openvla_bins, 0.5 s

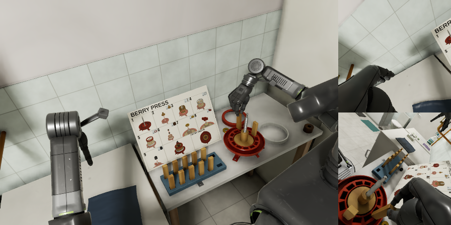R 329 2 1084, 11 77 63, -82 42 -38, 1, tips 16 35 124, 16 57 126, 6 45 62, -10 43 56, -22 42 51. L -280 127 764, 11 78 62, 54 48 -69, 96, tips 15 12 123, 21 -106 124, 4 -106 125, -13 -107 122, -28 -104 102. Base. Camera 883, -10 -78 -62

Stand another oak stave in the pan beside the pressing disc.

163 134 121 121 79 90 0 128 128 128 128 128 128 128 128 128 128 128 128 128 128 128 128 128 128 128 128 128 255 128 128 128 128 128 128 128 128 128 128 128 128 128 128 128 128 128 128
